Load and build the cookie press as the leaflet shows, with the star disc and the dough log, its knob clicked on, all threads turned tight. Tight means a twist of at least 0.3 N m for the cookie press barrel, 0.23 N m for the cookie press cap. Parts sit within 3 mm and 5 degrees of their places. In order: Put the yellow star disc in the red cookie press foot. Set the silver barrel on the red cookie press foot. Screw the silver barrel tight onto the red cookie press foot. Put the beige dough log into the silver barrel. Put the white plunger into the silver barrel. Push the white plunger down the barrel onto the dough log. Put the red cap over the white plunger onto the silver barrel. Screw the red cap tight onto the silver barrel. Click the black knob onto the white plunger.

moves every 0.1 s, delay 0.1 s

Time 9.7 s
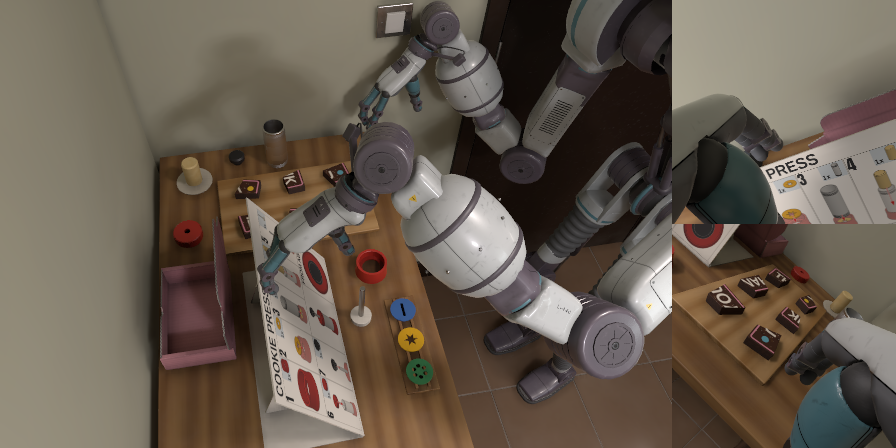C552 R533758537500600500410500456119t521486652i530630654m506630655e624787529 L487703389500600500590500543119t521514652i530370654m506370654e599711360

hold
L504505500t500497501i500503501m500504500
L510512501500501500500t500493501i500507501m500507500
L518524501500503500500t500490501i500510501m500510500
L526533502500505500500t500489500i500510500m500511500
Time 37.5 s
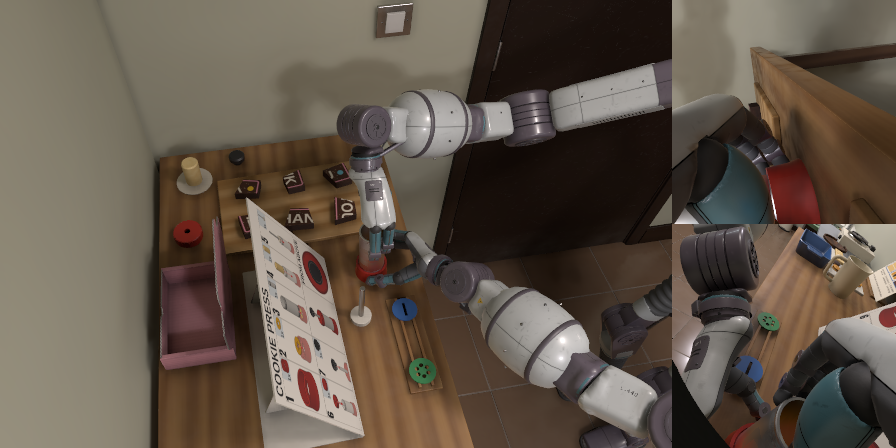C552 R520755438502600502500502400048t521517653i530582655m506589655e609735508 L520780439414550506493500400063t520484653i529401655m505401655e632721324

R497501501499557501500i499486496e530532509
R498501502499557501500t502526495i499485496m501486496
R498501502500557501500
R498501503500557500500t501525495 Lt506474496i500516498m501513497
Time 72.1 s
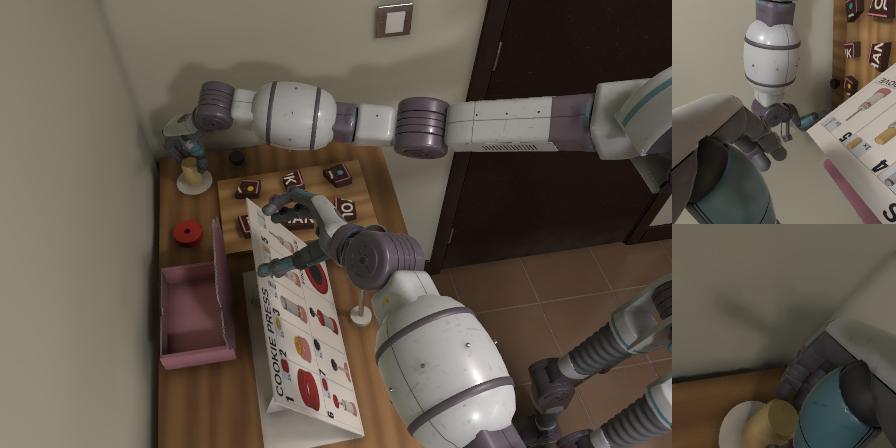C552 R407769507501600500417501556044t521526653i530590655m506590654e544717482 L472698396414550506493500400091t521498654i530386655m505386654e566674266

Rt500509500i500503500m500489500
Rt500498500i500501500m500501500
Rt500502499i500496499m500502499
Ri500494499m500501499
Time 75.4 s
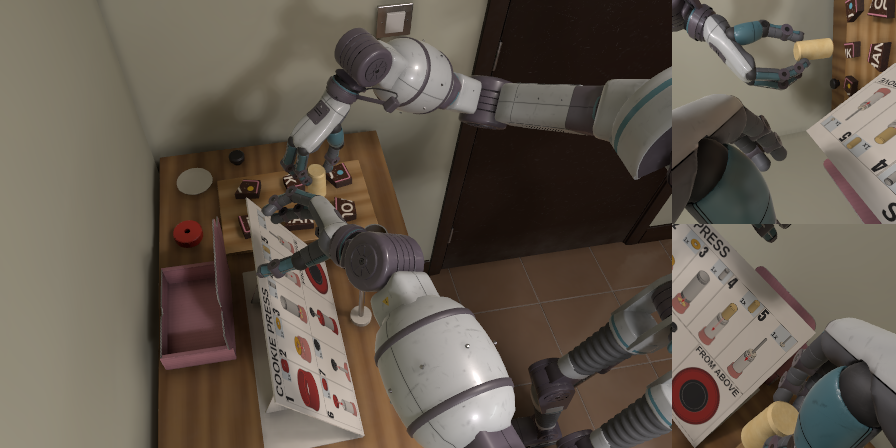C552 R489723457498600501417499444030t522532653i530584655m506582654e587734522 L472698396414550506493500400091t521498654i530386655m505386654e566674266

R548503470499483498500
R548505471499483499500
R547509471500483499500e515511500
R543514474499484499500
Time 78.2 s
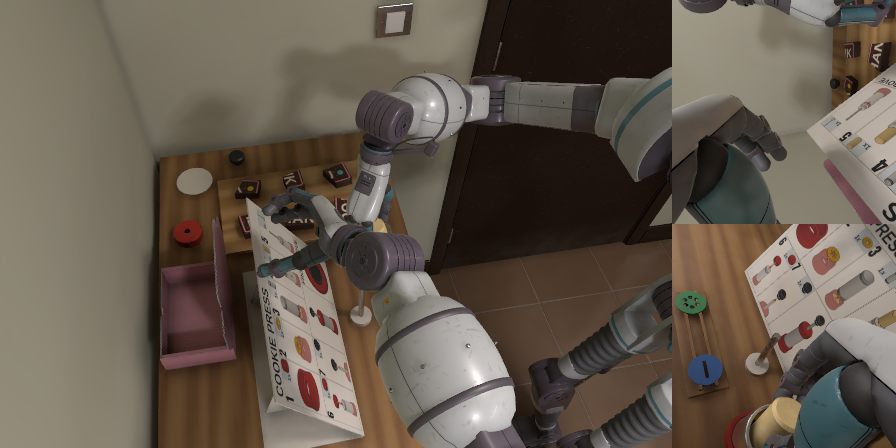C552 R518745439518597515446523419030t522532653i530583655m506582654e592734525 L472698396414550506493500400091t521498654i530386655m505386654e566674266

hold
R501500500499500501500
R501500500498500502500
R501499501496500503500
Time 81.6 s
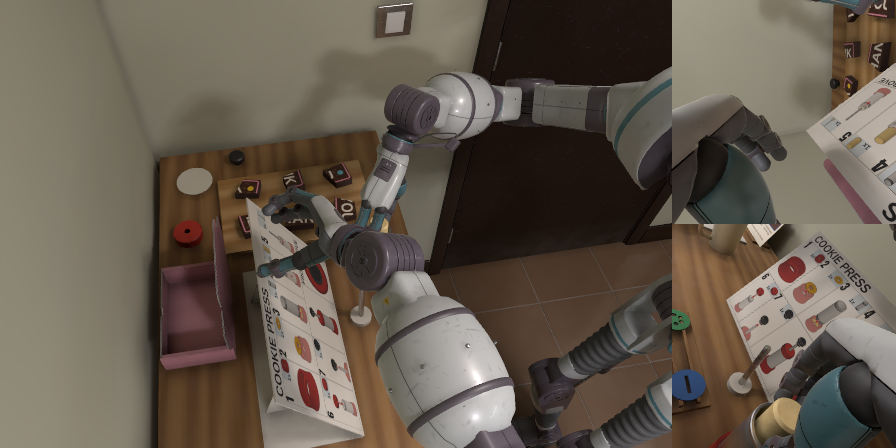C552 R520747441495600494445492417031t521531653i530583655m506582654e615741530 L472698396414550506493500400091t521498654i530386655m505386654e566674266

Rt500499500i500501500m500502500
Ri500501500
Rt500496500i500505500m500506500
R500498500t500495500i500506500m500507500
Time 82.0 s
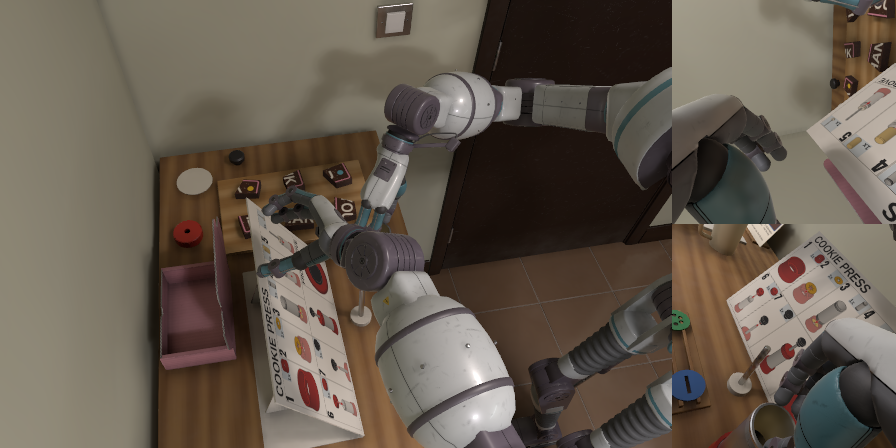C552 R520746441495600494445492417034t521530653i530585655m506584654e615741530 L472698396414550506493500400091t521498654i530386655m505386654e566674266

R500489500i500505500
R499479496t500504500i500497500m500498500
R495475479501500499500t500504500i500498500m500500501e468494493
R492479461502501498500t500506499i500497499m500499500e452499481
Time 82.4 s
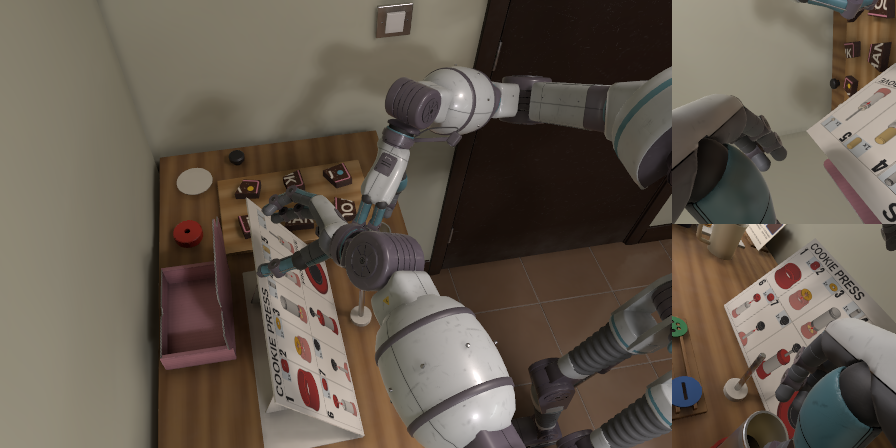C552 R519740438496600494445493417038t521529653i530587655m506588654e609739530 L472697397413550506493500400091t521498654i530386655m505386654e566674266

R488488448503501498500t500502500i500498500m500499500e446506469
R487498444503500498500i500499500m500499500e449511462
R488510445502500498500t500503500i500498500m500499500e458515459
R490519452501500498500t500500501i500499500m500498500e471518462
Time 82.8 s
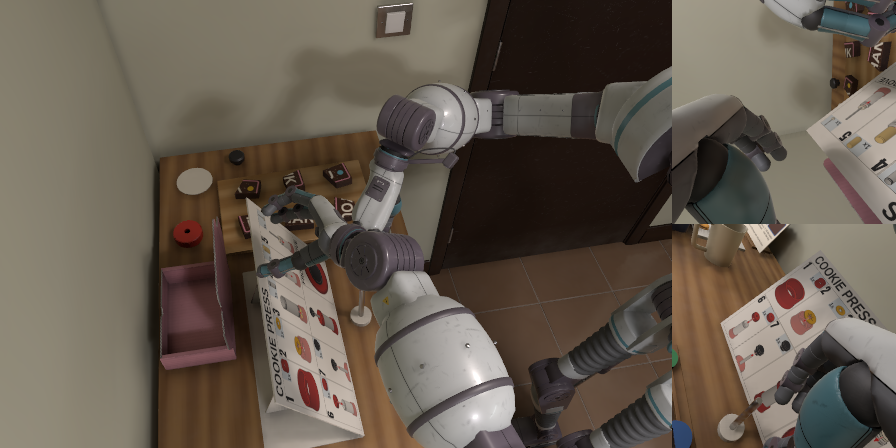C552 R515737419498600499444498417035t521531653i530586654m506588654e592741519 L472698396414550506493500400091t521498654i530386655m505386654e566674266

R495524469501500499500t500502500m500499500
R498524486t500499500m500498500
R500517498t500499500
hold
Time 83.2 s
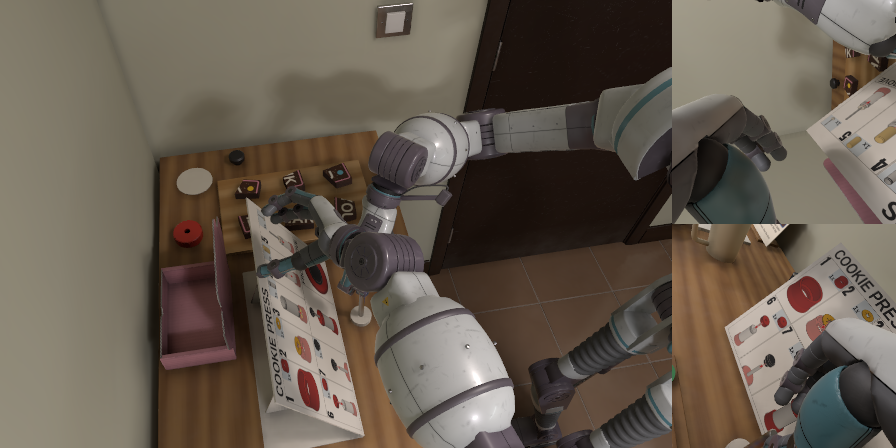C552 R513747408501600501444501417033t522532653i529585654m506586654e585746508 L472698396414550506493500400091t521498654i530386655m505386654e566674266

R500500501
hold
hold
hold
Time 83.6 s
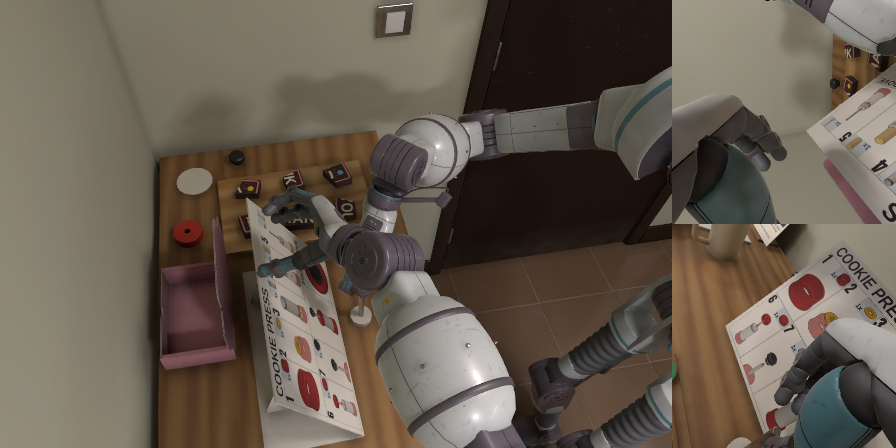C552 R513748408500600500444500417033t521531653i529585654m506585654e586747509 L472698396414550506493500400091t521498654i530386655m505386654e566674266

R497505503
R495511505t500502500i500499500m500499500
R496520504t500506500i500496500m500495500
R498524502t500507500i500494500m500494500
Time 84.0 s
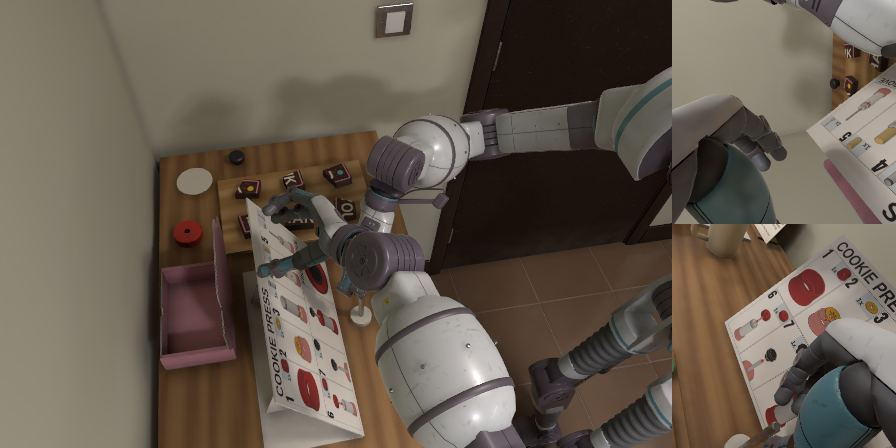C552 R512750409500600500444500417032t521532653i529584654m506585654e587747509 L472698396414550506493500400091t521498654i530386655m505386654e566674266

R500523500t500509500i500492500m500492500
R500517500t500505500i500491500m500491500
R500510500t500505500i500495500m500495500
Rt500504500i500495500m500495500
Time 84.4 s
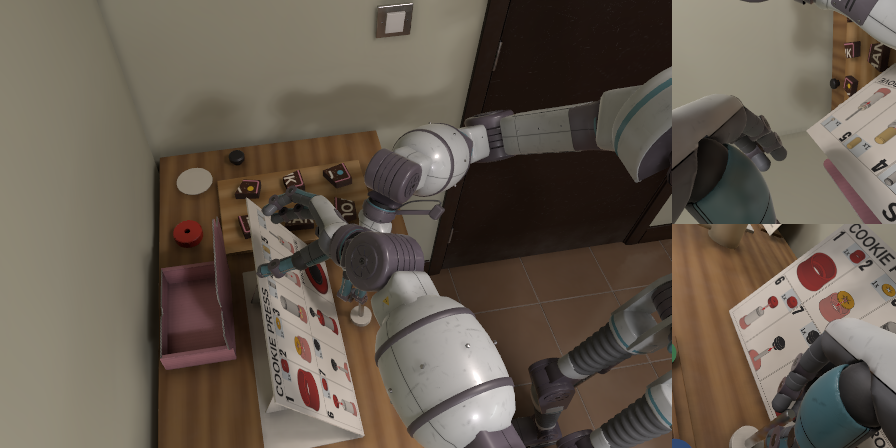C552 R512759409500600500444500417012t522541654i529574655m506574654e592750510 L472698396414550506493500400091t521498654i530386655m505386654e566674266

Rt500504499i500498500m500499500
Rt500501500
Rt500503500i500497500m500497500 L500500500
Rt500504500i500495500m500495500
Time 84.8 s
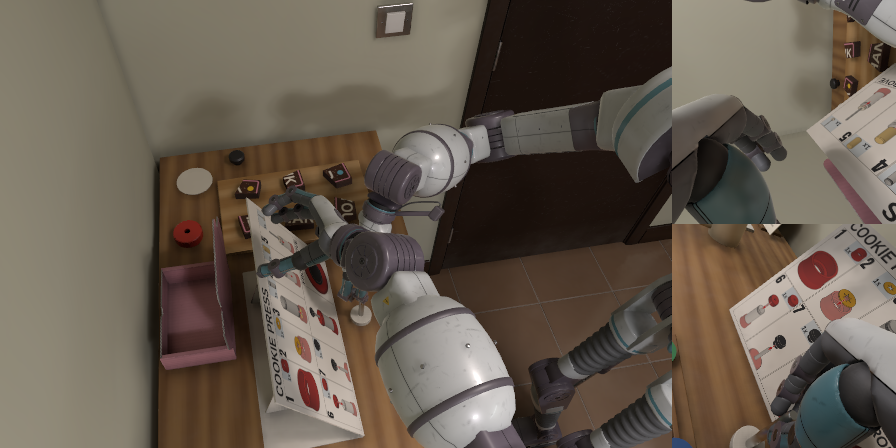C552 R512759409500600500444500417008t522544653i529572655m506573654e592750510 L472698396414550506493500400091t521498654i530386655m505386654e566674266

Rt500505500i500495500
Rt499500500i500499500m500495500
Rt500503499i500497499m500499499
Rt500506498i500496498
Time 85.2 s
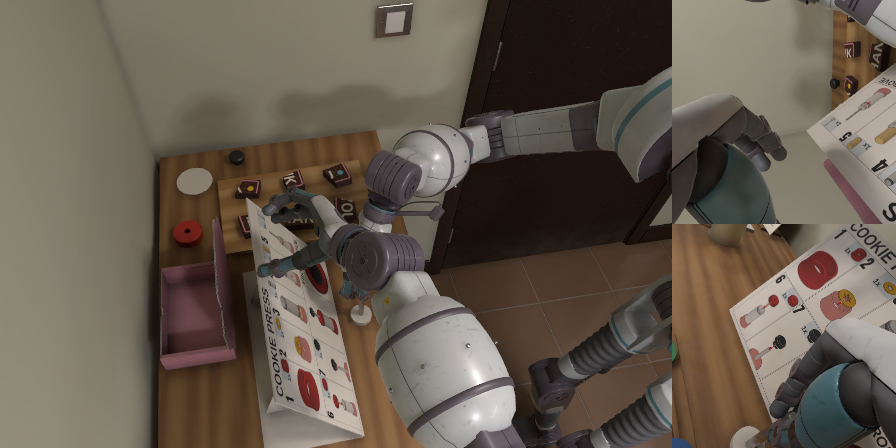C552 R512759409500600500444500417003t521545654i530569655m506568655e592750510 L472698396414550506493500400091t521498654i530386655m505386654e566674266

Rt500505498i500497499
hold
hold
hold
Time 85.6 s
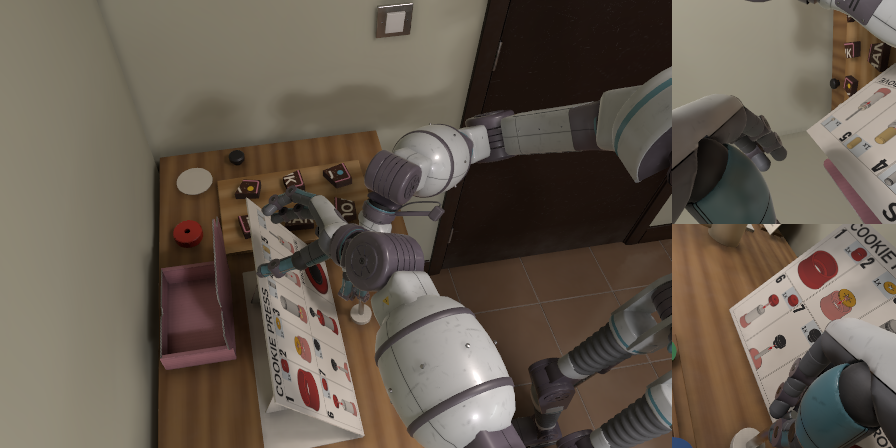C552 R512759409500600500444500417002t521547653i530569655m506569654e592750510 L472698396414550506493500400091t521498654i530386655m505386654e566674266

hold
R500500499
hold
hold
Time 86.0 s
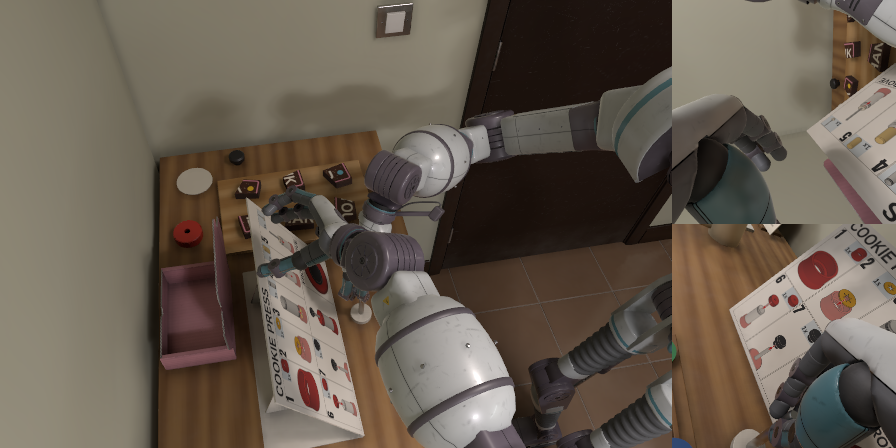C552 R512759409500600500444500417002t521547653i530569655m506569654e592750510 L472698396414550506493500400091t521498654i530386655m505386654e566674266

Rt501504499
hold
R500498500 L500499500
R500490500 L500493500
R500479500 L500486500
R501465501i500497499 L500481500
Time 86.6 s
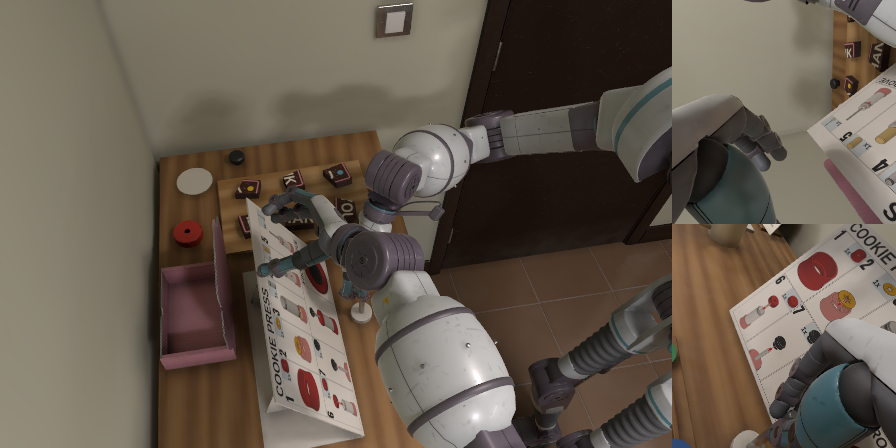C552 R512758409500600500444500417002t521547653i530569655m506569654e591750510 L472697396414550506493500400091t521498654i530386655m505386654e566674266

R501455502t501505499 L500482500
R501449505e477484498 L500488500
R502448508e477482499
R504449513e480480504
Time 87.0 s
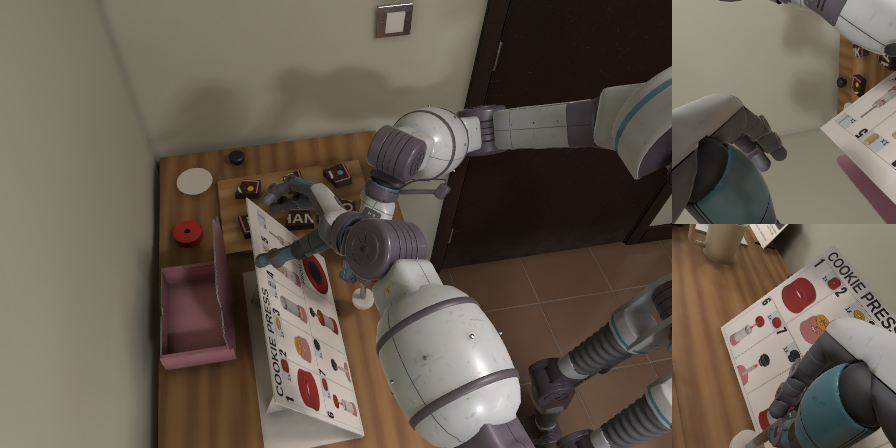C552 R512741410500600500444500417001t522547653i530569655m506569654e584744510 L472690396414550506493500400091t521498654i530386655m505386654e566669266

R505450518e483477508
R507455525
R508460532
R510470541
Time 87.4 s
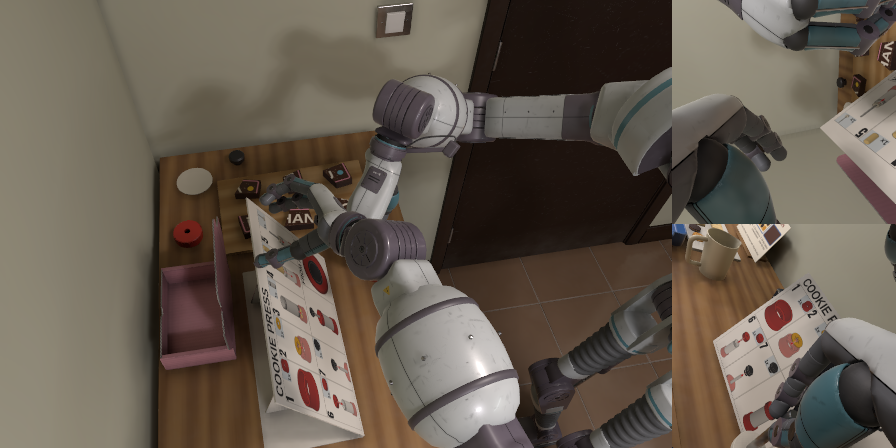C552 R514721417500600500444500417001t522547653i530569655m506569654e577736513 L472690396414550506493500400091t521498654i530386655m505386654e566669266

R512481545
R513498545e534493529
R511513541e539501525
R507522526e533507515
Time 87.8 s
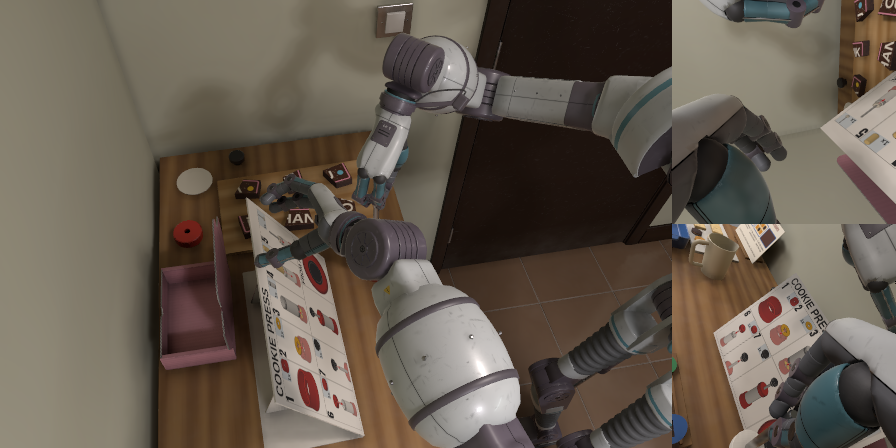C552 R519713436499600499444499417001t522547653i530569655m506569654e590730527 L472690396414550506493500400091t521498654i530386655m505386654e566669266

R502522511
R499514501
hold
R500501499
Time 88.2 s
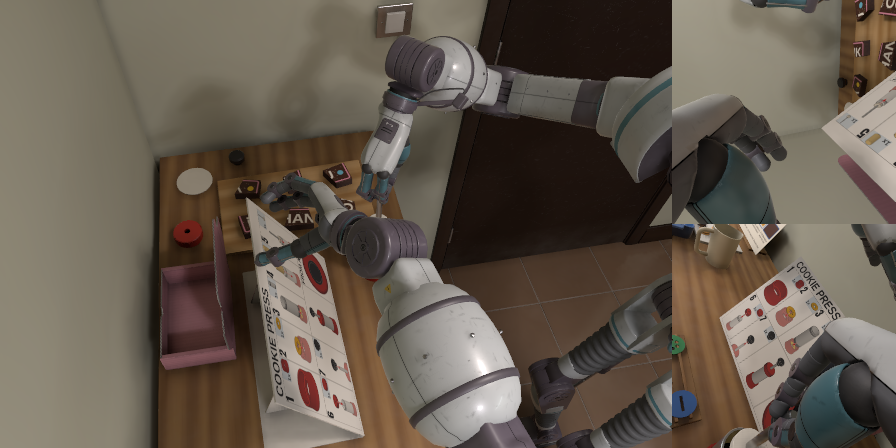C552 R520720441500600499444499417001t522547653i530569655m506569654e596732529 L472690396413550506493500400091t521498654i530386655m505386654e566669266

hold
hold
hold
R501501499498500501500
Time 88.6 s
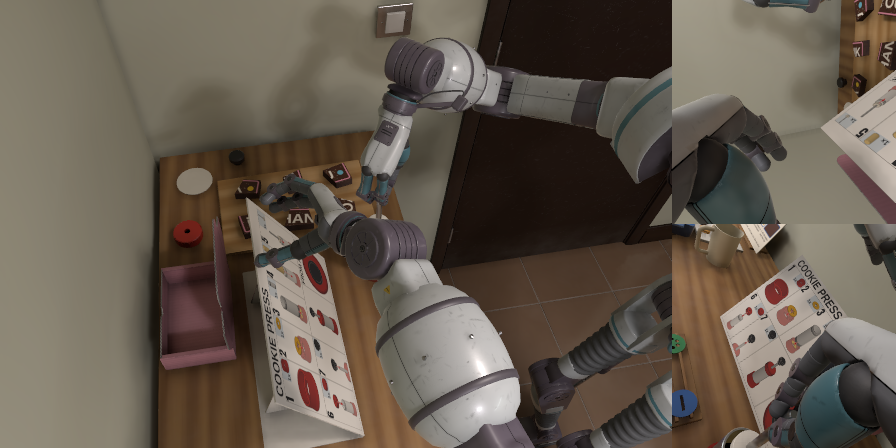C552 R520720441500600500444500417001t522547653i530569655m506569654e596732529 L472690396414550506493500400091t521498654i530386655m505386654e566669266

R502503499497500502500
R503506500497500501500
R501506500
R500507500
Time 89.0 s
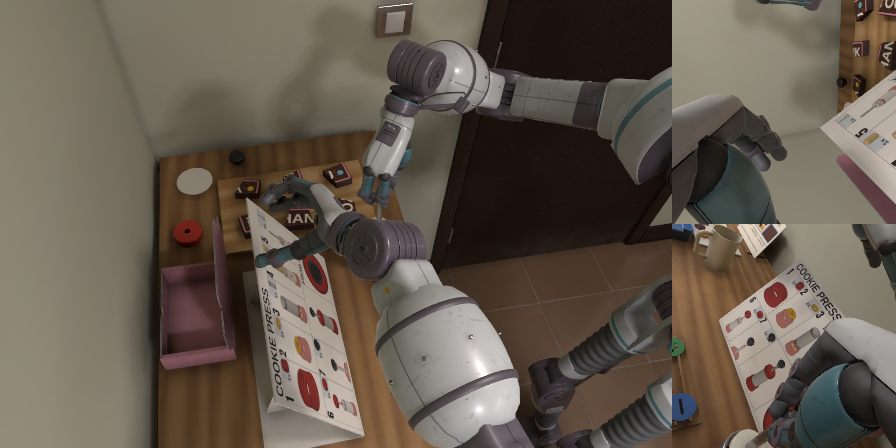C552 R521721441498600497444496417001t522547653i530569655m506569654e599734529 L472690396414550506493500400091t521498654i530386655m505386654e566669266

R500507500
hold
R500502500t501503499
Rt500501500i500499500
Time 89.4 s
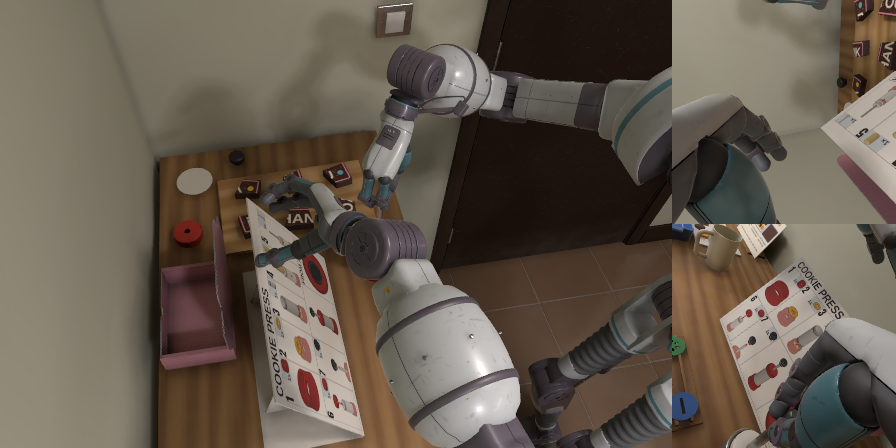C552 R521724441498600496444496417001t522547653i530568655m506569654e601735529 L472690396414550506493500400091t521498654i530386655m505386654e566669266

R500501501t500499500i500501500m500501500
R501501501t500499500
R501500501t500499500i500501500m500501500
R501492501t500498500i500502500m500502500
R500483501t500496500i500504500m500504500
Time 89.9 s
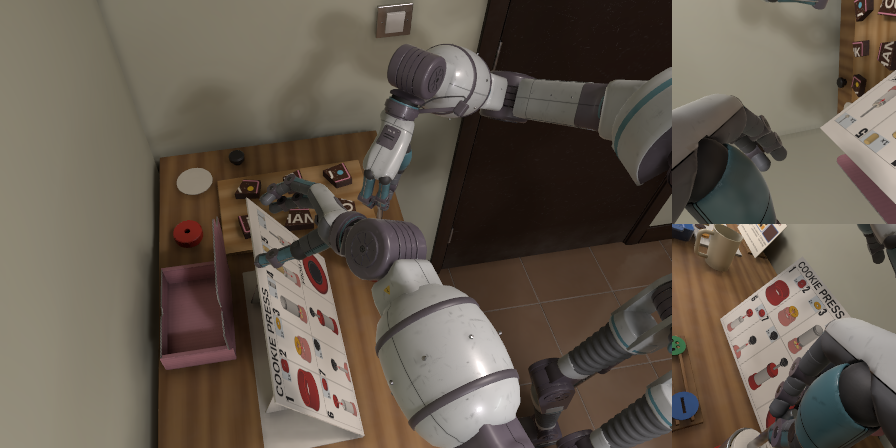C552 R521724441499600496444496417004t522546653i530570655m506571654e601735529 L472690396414550506493500400091t521498654i530386655m505386654e566669266

R499477500t500493500i500508500m500507500
R497477497t500493500m500506500
R492485493e481494494
R489494491
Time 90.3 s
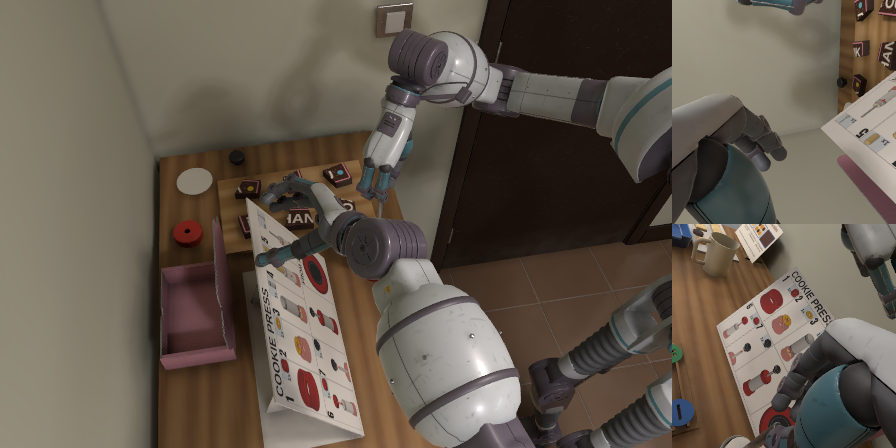C552 R520714440498600496444496417019t521538653i530578655m506578654e594730529 L472690396413550506493500400091t521498654i530386655m505386654e566669266

R491500493
hold
R500500500
hold
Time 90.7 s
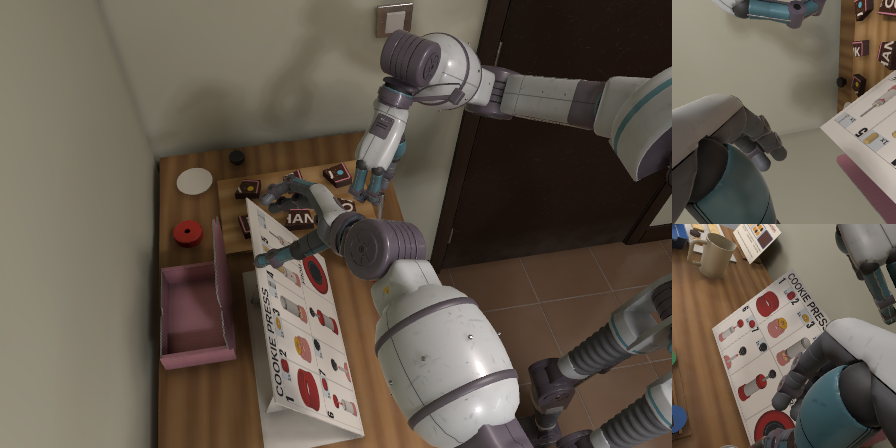C552 R517714438499600496444496417020t521538653i530578655m506578654e591731527 L472690396414550506493500400091t521498654i530386655m505386654e566669266

hold
hold
R500505501
R501510502
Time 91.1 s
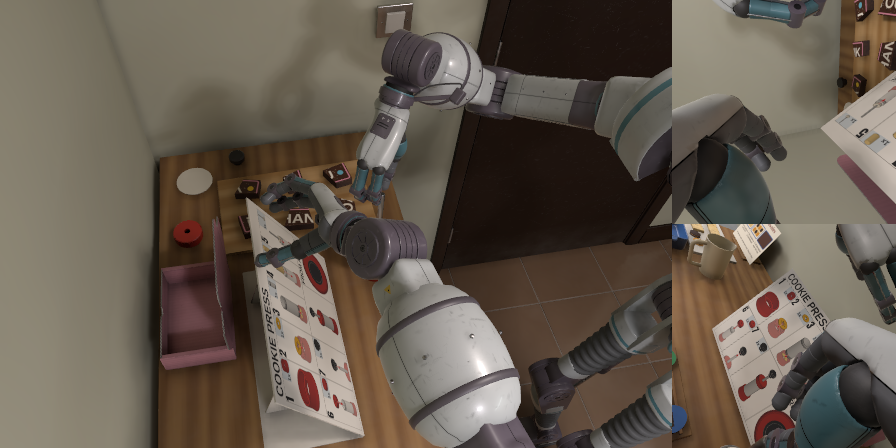C552 R517715439499600496444496417020t521538653i530578655m506578654e592731527 L472690396414550506493500400091t521498654i530386655m505386654e566669266

R501513501
R501513500
R500515500
R499517500
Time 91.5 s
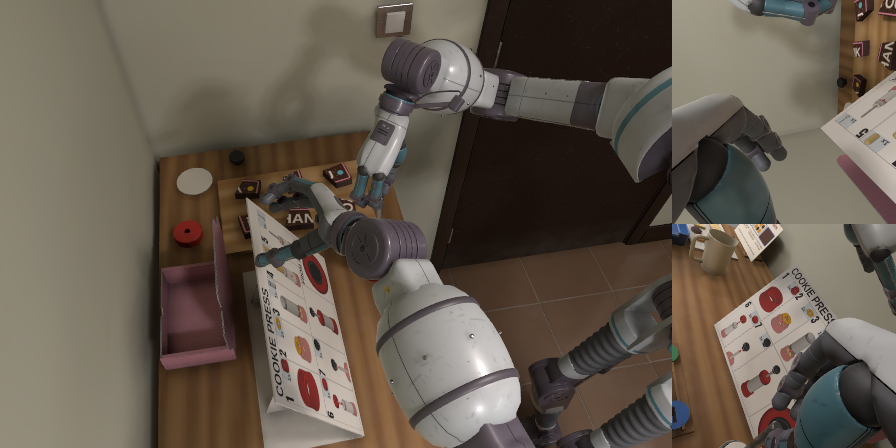C552 R518720439499600496444496417020t521538653i530578655m506578654e594733527 L472690396414550506493500400091t521498654i530386655m505386654e566669266

R499518499
R500517499
R500516499
R500515500
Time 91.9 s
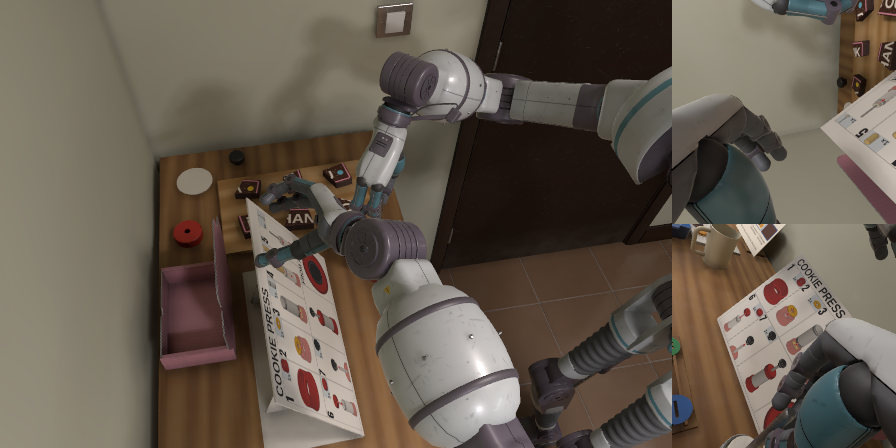C552 R517727439499600496444496417020t521538653i530578655m506578654e598736527 L472690396414550506493500400091t521498654i530386655m505386654e566669266

R500510500
Re502505497
hold
hold
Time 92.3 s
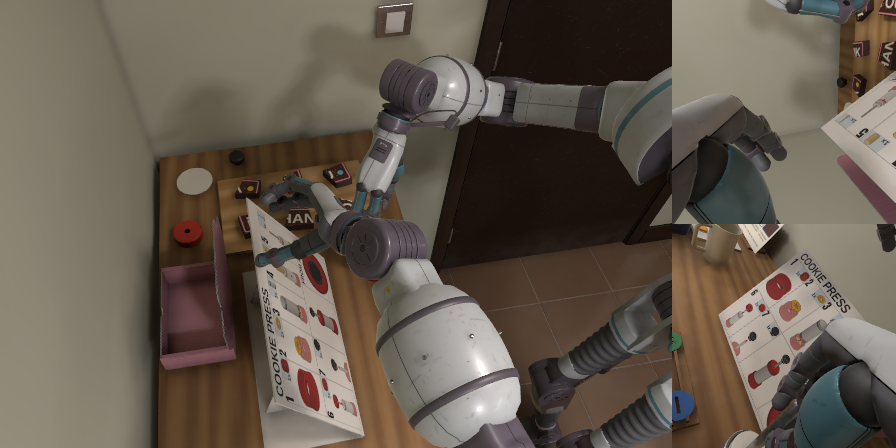C552 R517730439499600496444496417020t521537653i530578655m506578654e601738527 L472690396414550506493500400091t521498654i530386655m505386654e566669266

R500492500
R500484500
R500476501
R500474500
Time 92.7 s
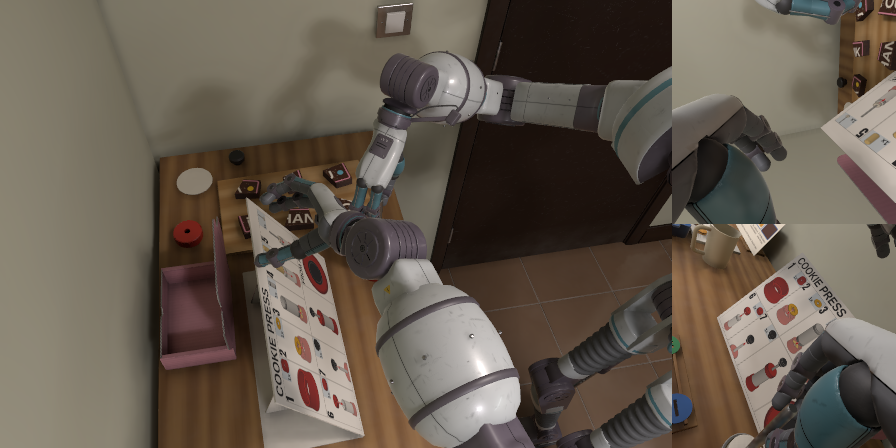C552 R517726439498600496444496417020t521537653i530578655m506578654e599737527 L472690396414550506493500400091t521498654i530386655m505386654e566669266

R500473499
R499477497
R497486493
R495495489
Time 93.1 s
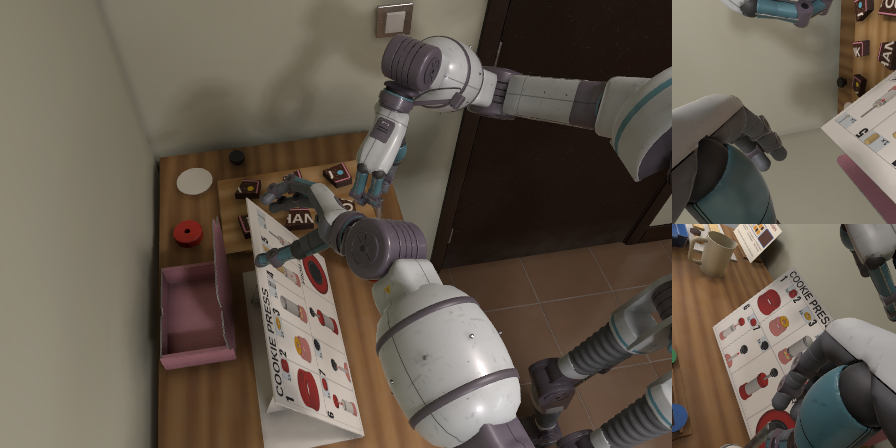C552 R517716438498600496444496417020t521537653i530578655m506578654e593731527 L472690396414550506493500400091t521498654i530386655m505386654e566669266

R496500491
hold
hold
hold
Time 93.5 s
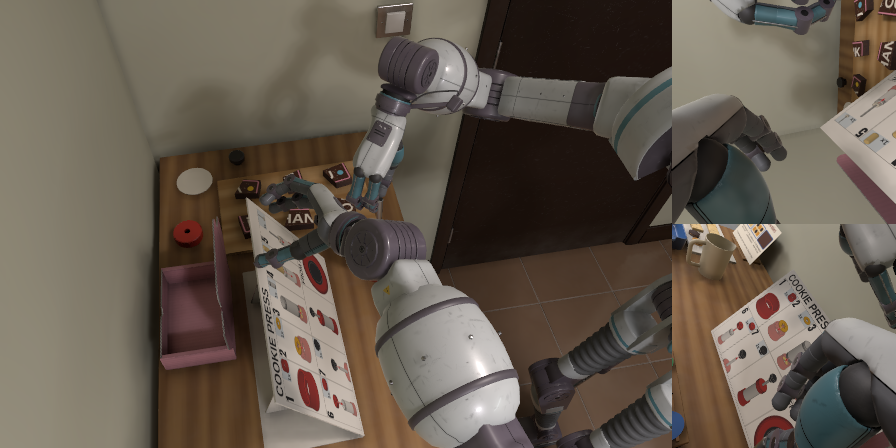C552 R516715435499600496444496417020t521537653i530578655m506578654e589731525 L472690396414550506493500400091t521498654i530386655m505386654e566669266

hold
hold
R500505499
R500510500e505507498
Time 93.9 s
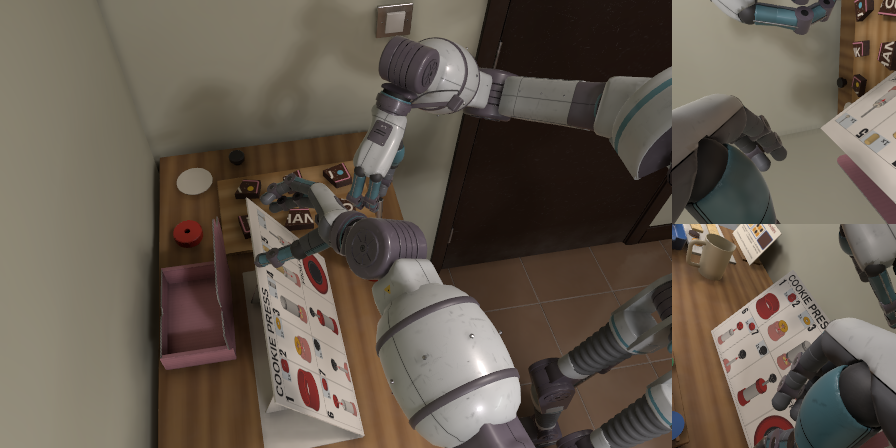C552 R516716435499600496444496417020t521537653i530578655m506578654e589731525 L472690396414550506493500400091t521498654i530386655m505386654e566669266

R500513501
R501514502
R501518502
R500521503t500495502
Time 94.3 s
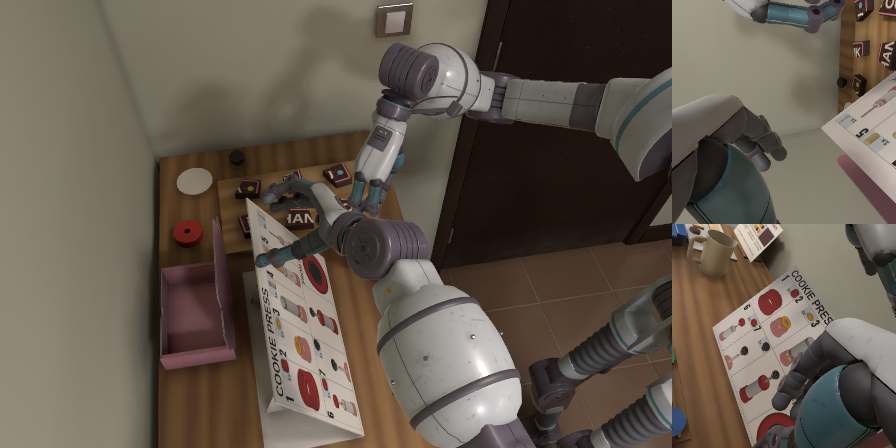C552 R516720435498600496444496417016t522542652i530578655m506578654e591733525 L472690396413550506493500400091t521498654i530386655m505386654e566669266

R500522504t499494502
R500522504t499493502
R501521504t499493502
R500519503t500493502
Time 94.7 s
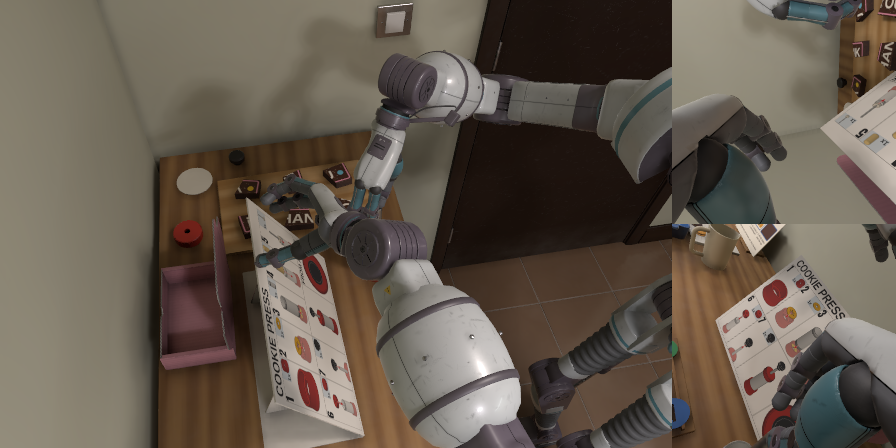C552 R517726437499600497444496417017t521540653i530578655m506578654e596736526 L472690396414550506493500400091t521498654i530386655m505386654e566670266

R500514502t500493501
hold
hold
Rt501498501
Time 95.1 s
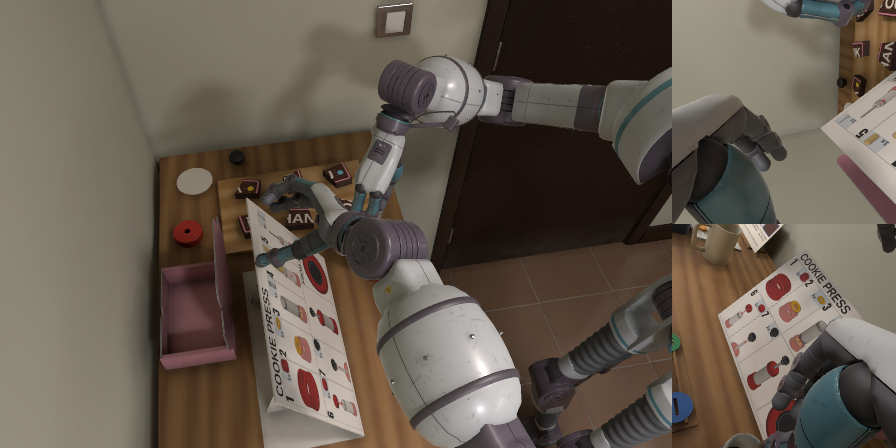C552 R517730438499600497444497417023t520535653i530578655m506578654e599737527 L472690396414550506493500400091t521498654i530386655m505386654e566669266

R499502499t502497501i500502500m500502500
R500493500t502493500i500505499m500506500
R498482502t502489500i500509500m500509500e492495499
R492472514500501501500t501490499i500511500m500511500e490488503
R484471528501502501500t500492499i500511500m500511500e492483508
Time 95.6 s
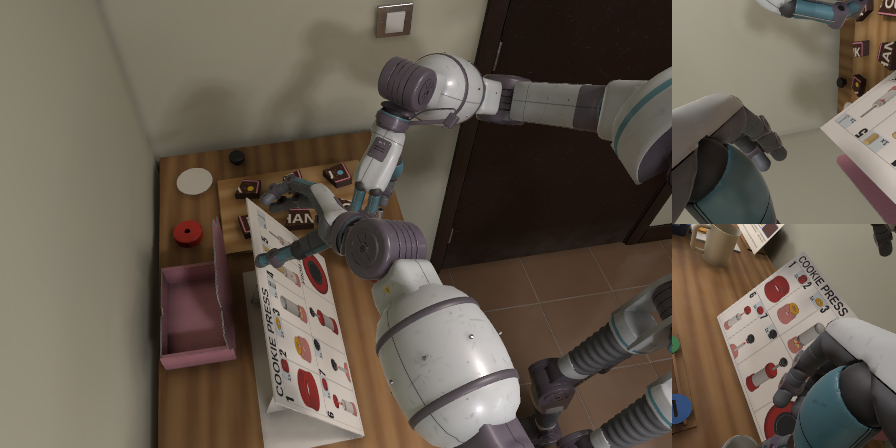C552 R516725438498600496444496417038t522526654i530585655m506585654e596734527 L472690396413550506493500400091t521498654i530386655m505386654e566669266

R476479540501503501500t499493499i500511500m500511500e496482511
R469487545501503501500t499492500i500511500m500511500e498485510
R463493545502503501500t500490500i500511500m500511500e496487507
R460495542502503501500t500489500i500511500m500511500e491487503
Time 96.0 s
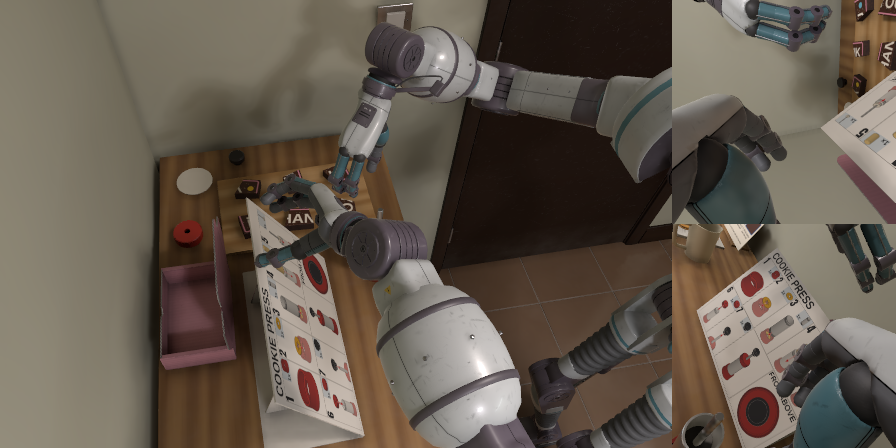C552 R507718452497600498441496419058t521518653i530597655m506598654e595729530 L472690396414550506493500400091t521498654i530386655m505386654e566669266

R457497538502503502500t500491500i500508500m500508500
R454500534502503502500t500495500
R451501530502503502500
R448503526503503502500
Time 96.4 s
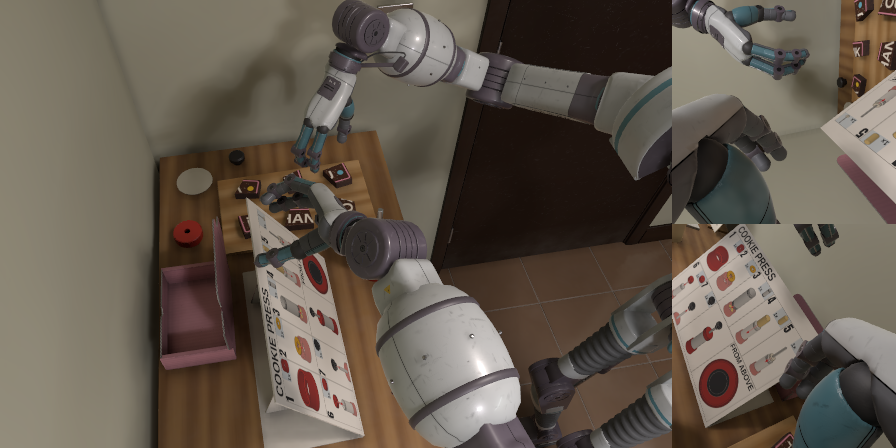C552 R490716468495600500438497422081t521507653i530608655m506609654e590724531 L472690396414550506493500400091t521498654i530386655m505386654e566669266

R445505522503503502500
R444507516502503502500
R443510510502503502500
R443512504503503503500
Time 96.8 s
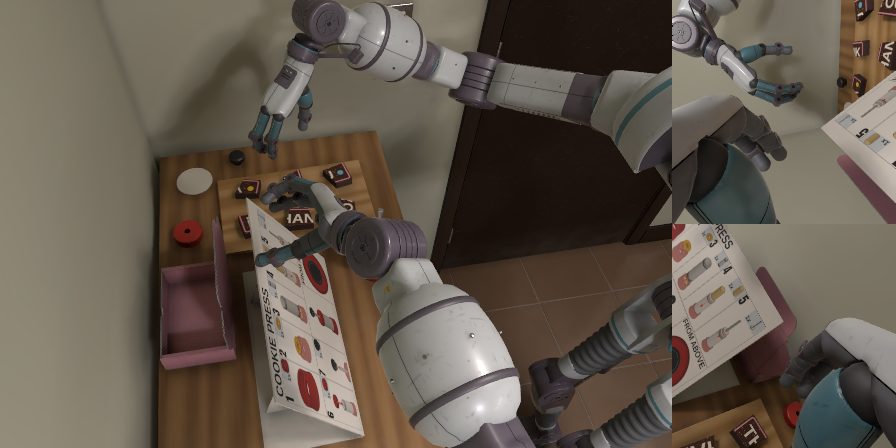C552 R468718478495600502435498424081t521507653i530609655m506609654e578720525 L472690396414550506493500400091t521498654i530386655m505386654e566669266

R443515498503503503500
R444518494503503503500
R445522490502503503500
R447525486502503502500
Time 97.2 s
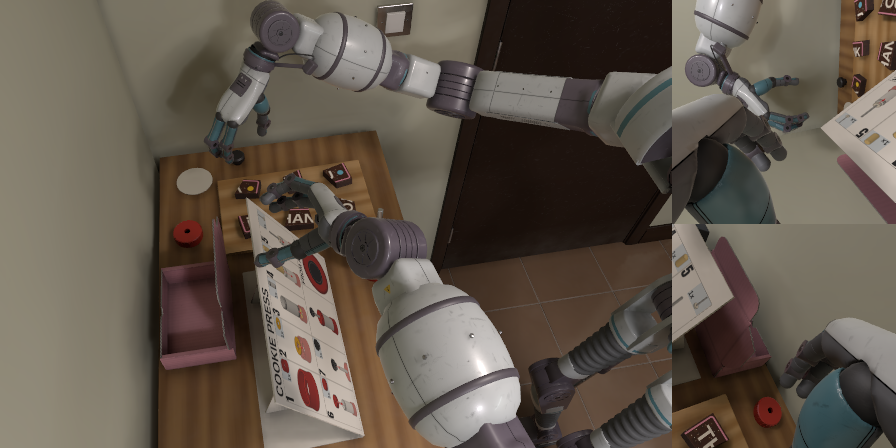C552 R445724479493600505432499427081t521507653i530609655m506609654e564718513 L472690396414550506493500400091t521498654i530386655m505386654e566669266

R451529482503503502500
R454532480503503503500
R458537479503503503500
R463541479502503503500
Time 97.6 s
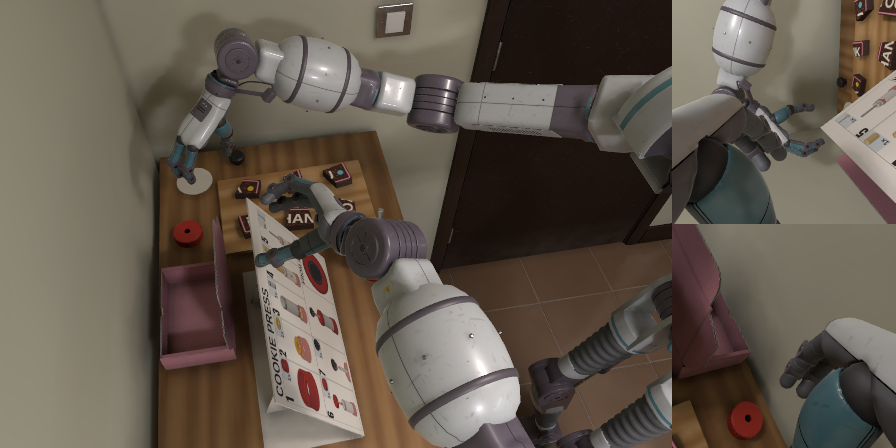C552 R423737472492599508429500430081t521507653i530609655m506609654e549716495 L472690396414550506493500400091t521498654i530386655m505386654e566669266

R469546480502503503500
R475551482503503503500
R481554486503503502500
R487554489502503502500
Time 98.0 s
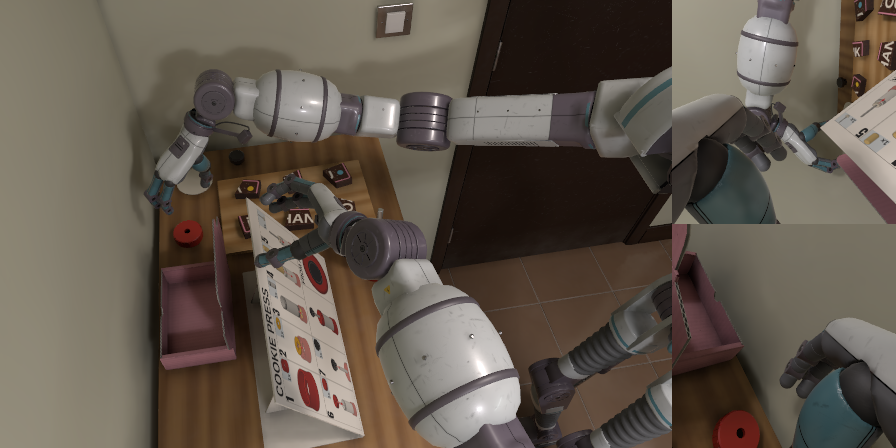C552 R412756465490599511426500433081t521507653i530609655m506609654e544718483 L472690396414550506493500400091t521498654i530386655m505386654e566669266

R493546494502502502500
R498534496
R500518499
hold
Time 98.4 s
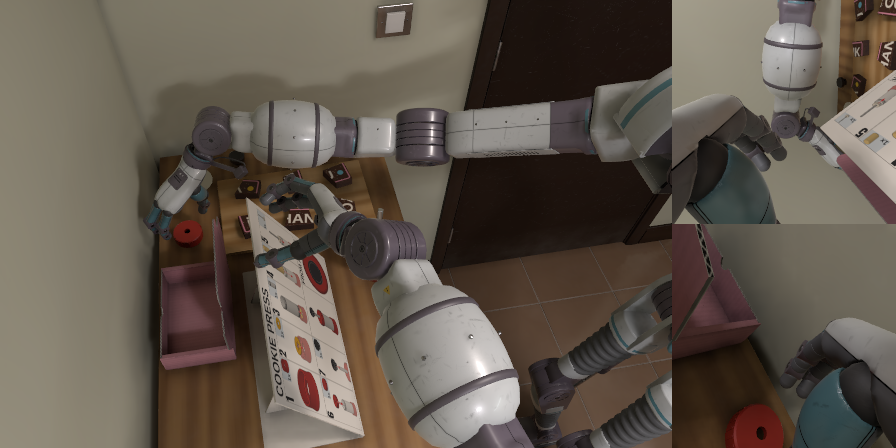C552 R409772463489599513424501435081t521507653i530609655m506609654e544721479 L472690396414550506493500400091t521498654i530386655m505386654e566669266

hold
hold
hold
hold
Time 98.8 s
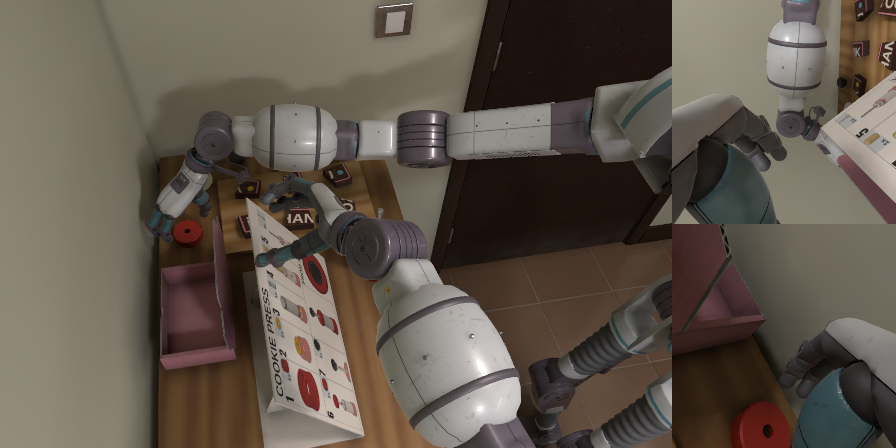C552 R409774463489598513425500434081t521507653i530609655m506609654e545722479 L472690396414550506493500400091t521498654i530386655m505386654e566669266

R498509501
R497517503t500503500i500499500m500498500
R498523502t500507500i500495500m500495500
R499521501t500510500i500492500m500492500
